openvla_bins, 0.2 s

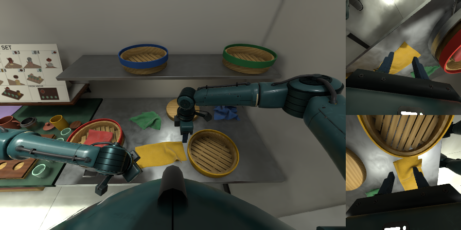R 51 92 585, 0 71 70, 4 70 -71, 51. L -155 200 505, -1 43 90, -69 -66 31, 50. Base. Head 0 46. Camera 610, 0 -70 -72

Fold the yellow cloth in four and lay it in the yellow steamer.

128 118 134 126 111 111 127 129 124 124 124 119 111 124 128 128 128 128 128
